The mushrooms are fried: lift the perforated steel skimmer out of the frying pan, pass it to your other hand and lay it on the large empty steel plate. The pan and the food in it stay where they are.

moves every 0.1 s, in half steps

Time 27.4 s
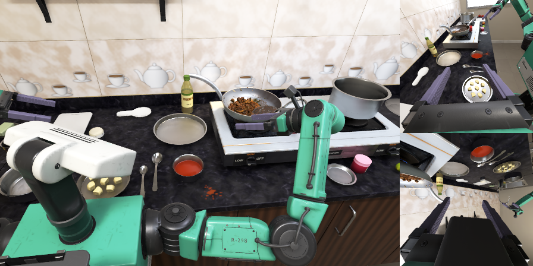C537 R537606406431544558432488428080e548621318 L389599409588539528530501405080e330628343

R500498498 L498498498
R508502501502502496500
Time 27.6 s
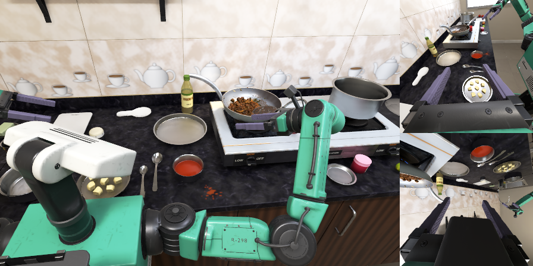C537 R537606406431544558432489428080e548621318 L389599409588539528530501405080e330628343

R519506506507504489496
R533508511510506481500
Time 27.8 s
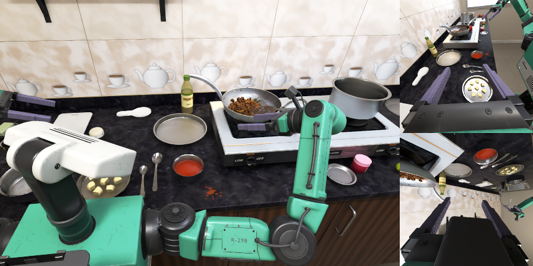C537 R540607408434545560430494429076e548621318 L389599409588539528530501405080e330628343

R545510517515508473495
R550512519517510470500 L500500498
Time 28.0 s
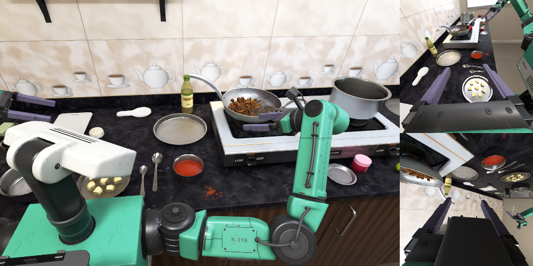C537 R545608410441548565428506431073e548621318 L389599409588539528530501405080e330628343

R552514519517510468497
R552514519517510468500
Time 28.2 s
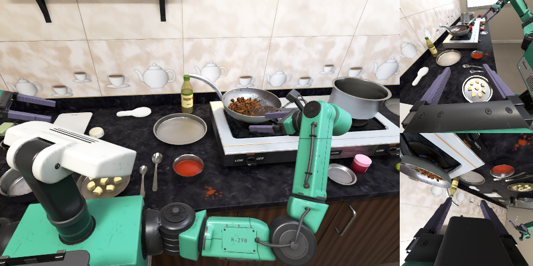C537 R550610412449550570427519434070e548620318 L389599409588539528530501405080e330628343

R552512519517510470500
R550510517517510470500
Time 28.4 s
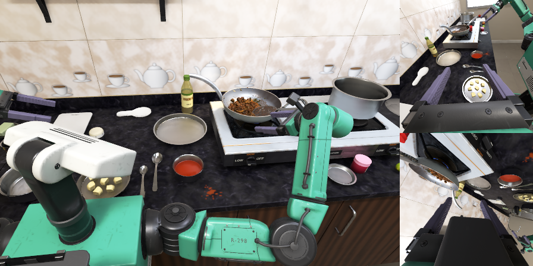C537 R556611414457551575428531438070e548620317 L389599409588539528530501405080e330628343

R550510517519512468495
R549510517519512468500
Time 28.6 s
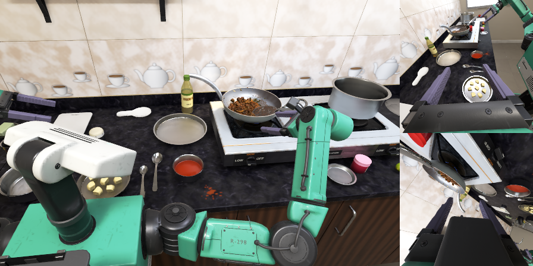C537 R562613417467550580430544444065e548621315 L389599409588539528530501405080e330628343

R547510515517510468500
R547508515517510468500
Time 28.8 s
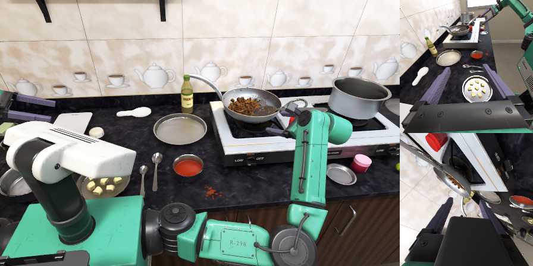C537 R567614419475548584434555449065e547621313 L389599409588539528530501405080e330628343

R547508515517510468495
R545506515517510468500
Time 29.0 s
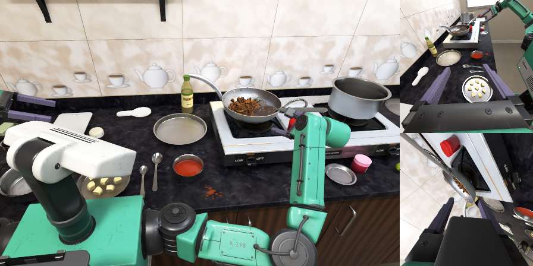C537 R572615420484545588440566455060e547621311 L389599409588539528530501405080e330628343

R545506513517510470500
R543506512517510470500
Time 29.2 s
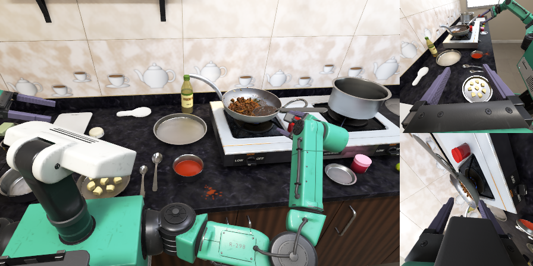C537 R577616422492541591446575462060e546622310 L389599409588539528530501405080e330628343

R543506512517510468495
R543504512517510468500
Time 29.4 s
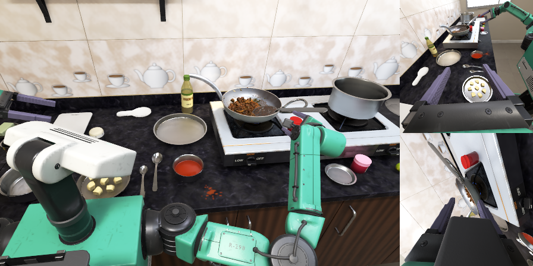C537 R581617424500535594455583469055e546622308 L389599409588539528530501405080e330628343

R541504510517510468500
R539504510517510468500
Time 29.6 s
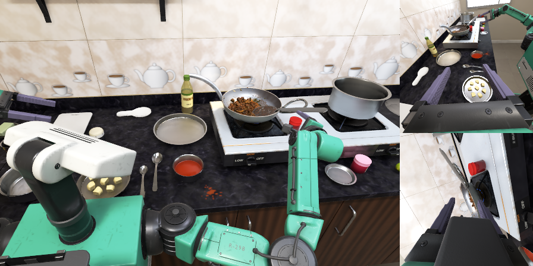C537 R586617425507529596464590476055e546623307 L389599409588539528530501405080e330628343

R537504510517510470495
R537504508519510470500
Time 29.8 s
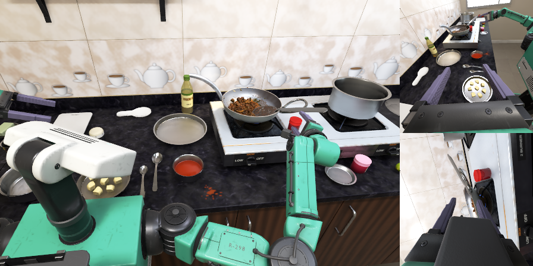C537 R590618427513521597474595483050e545624306 L389599409588539528530501405080e330628343

R538504506519510468500
R535502508517508468500
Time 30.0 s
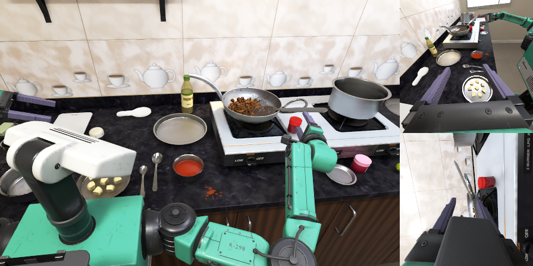C537 R594619427518513597485598490050e545624306 L389599409588539528530501405080e330628343

R533500507517508468496
R534502505517510468500
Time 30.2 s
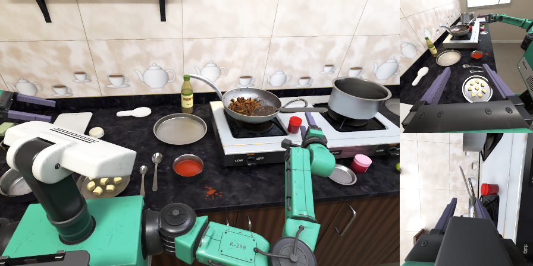C537 R598619429522504597497600497046e546626307 L389599409588539528530501405080e330628343

R534502503517510468500
R534502503517510470500
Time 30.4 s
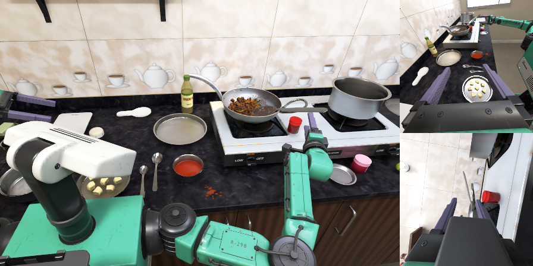C537 R601619429526495596509600503046e546627308 L389599409588539528530501405080e330628343

R530500503517508470500
R530502503517508468500e508524523 Le498500500
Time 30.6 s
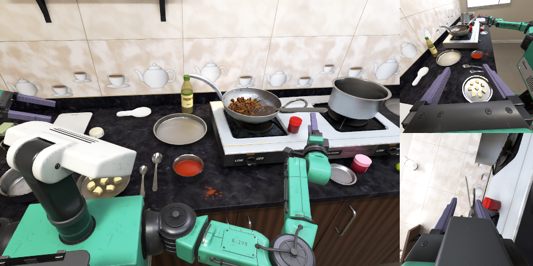C537 R604619430528486595521598508046e547629309 L389599409588539528530501405080e330628343

R528502503519508468500
R528500503519508470500
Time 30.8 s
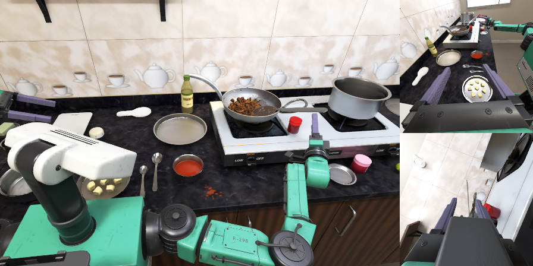C537 R607620431528476593532594514046e548631313 L389599409588539528530501405080e330628343

R526498501517508470500
R518498500515506475500
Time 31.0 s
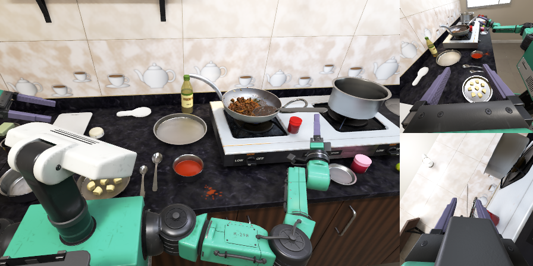C537 R610620431527468591543588519046e549631316 L389599409588539528530501405080e330628343

R512498499512506481500
R506498497507504489500
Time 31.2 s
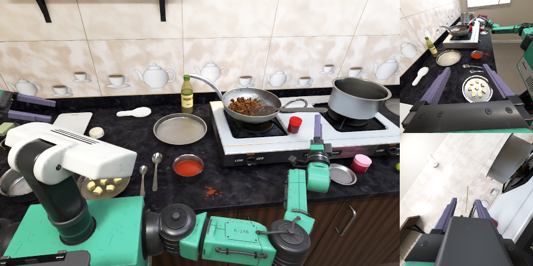C537 R611620431527463589548585521046e549632319 L389599409588539528530501405080e330628343

hold
hold
R500496498
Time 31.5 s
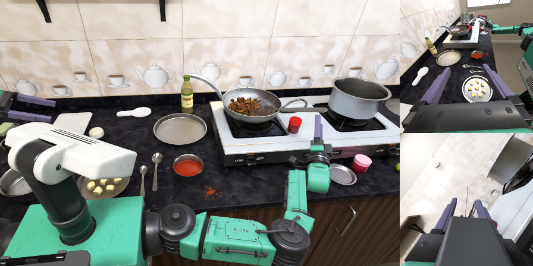C537 R611620431527462589549584522046e549632320 L389599409588539528530501405080e330628343

hold
R500496502
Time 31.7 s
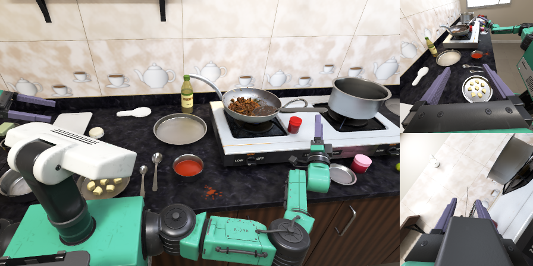C537 R611620431527462589549585522046e549632320 L389599409588539528530501405080e330628343

R505490515
R509482529
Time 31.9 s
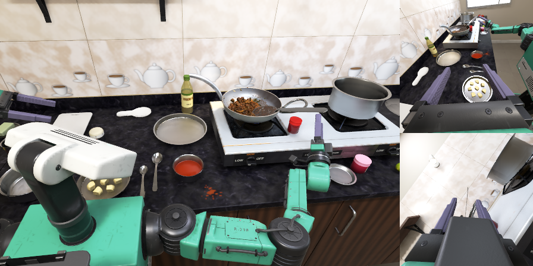C537 R612619432527462589549585522046e549632322 L389599408588539528530501405080e330628343

R510480539502502502500
R512478539
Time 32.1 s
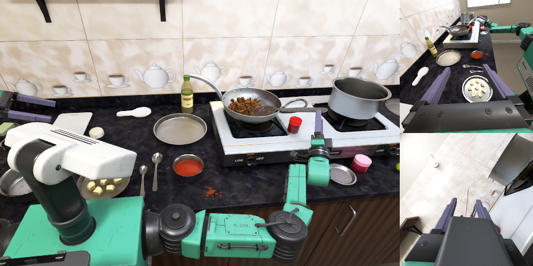C537 R613618437527462588548585522046e550631326 L389599409588539528530501405080e330628343

R512478537
R513480533 L498498496
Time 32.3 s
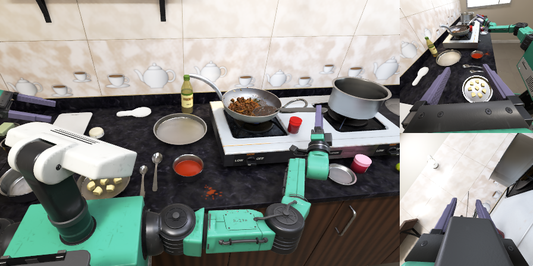C537 R615615441528462588548585522046e550631332 L389599409588539528530501405080e330628343

R511484529
R508488523
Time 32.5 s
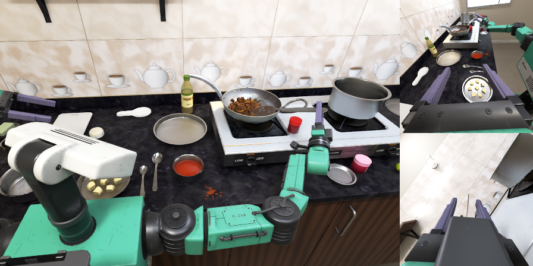C537 R616614445528462588548585522046e549631337 L389599409588539528530501405080e330628343

R503492510
hold
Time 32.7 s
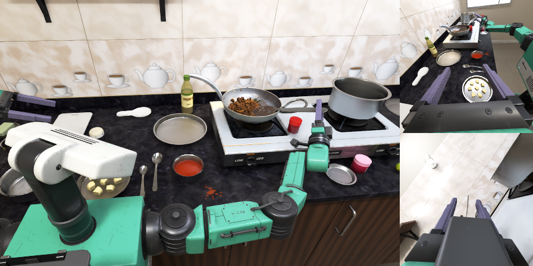C537 R616613447528462588548585522046e549631339 L389599409588539528530501405080e330628343

hold
R498496498500500500460
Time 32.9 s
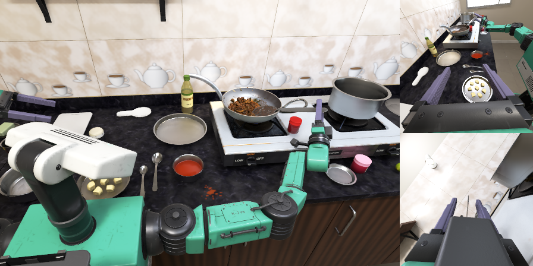C537 R616613446528462588548585522046e549631339 L389599408588539528530501405080e330628343

R498496498500500500460
R498498498500500500460
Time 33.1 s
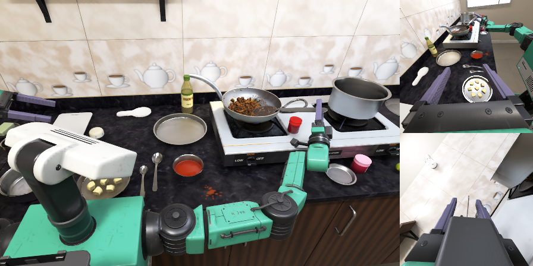C537 R616613447528462588548585522035e549631339 L389599408588539528530501405080e330628343

R498498498500500500465
hold
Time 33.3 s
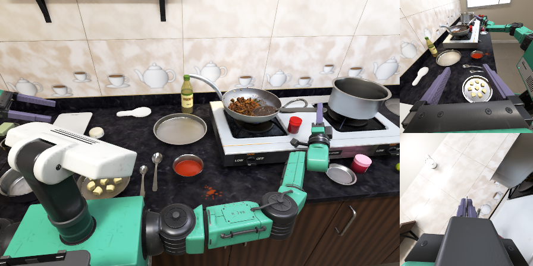C537 R616613447528462588548585522002e549631339 L389599409588539528530501405080e330628343

hold
hold
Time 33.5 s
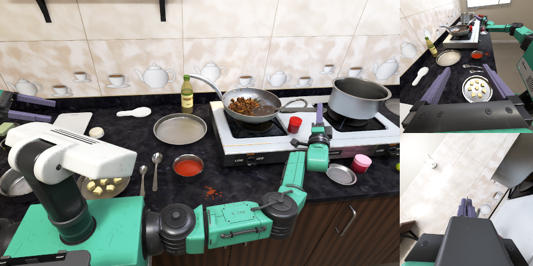C537 R616613447528462588548585521001e549631339 L389599409588539528530501405080e330628343

hold
hold
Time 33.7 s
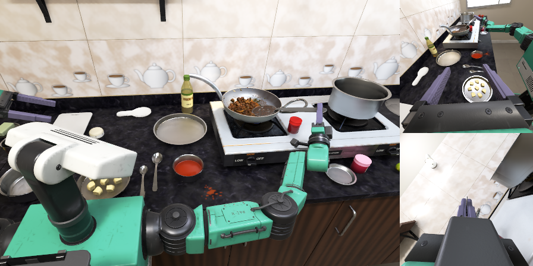C537 R616613447528462588548585521001e549631339 L389599409588539528530501405080e330628343

hold
R498494496
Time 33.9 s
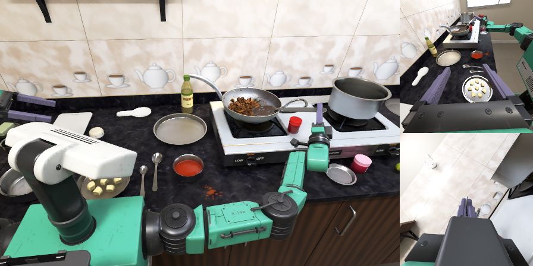C537 R616613447528462588548585521001e549631339 L389599409588539528530501405080e330628343

R496494496
R496494496
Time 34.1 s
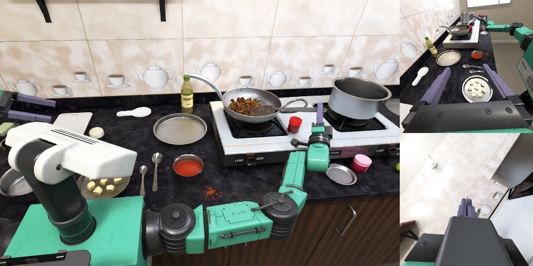C537 R616613446528462588548585521001e549631338 L389599409588539528530501405080e330628343

hold
hold
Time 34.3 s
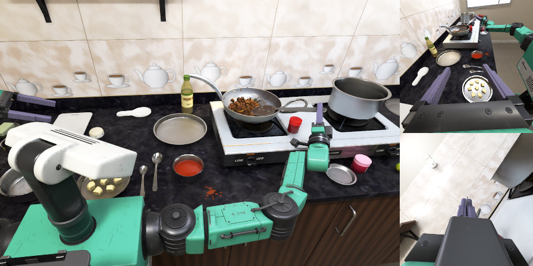C537 R616613446528462588548585521001e549631338 L389599409588539528530501405080e330628343

hold
R498486498498500496500 L504498498498500500500
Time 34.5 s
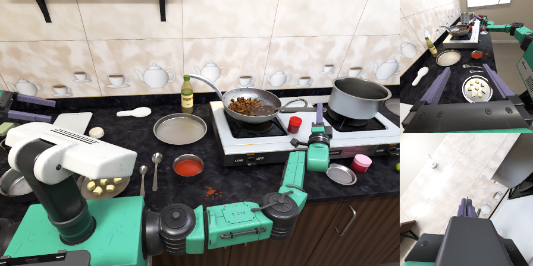C537 R616613446528462588548585521001e549631338 L389599409588539528530501405080e330628343

R498474498497500494500 L512498499494500499497
R498468498495500491500 L518498500490500499500
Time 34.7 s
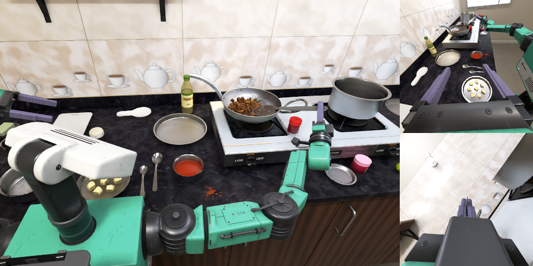C537 R616611446527463589551584520001e549630338 L391599409588540527530499405077e331628344

R498464498495500491500 L524498500488500499497
R500452496497500494500 L530496501486500501500
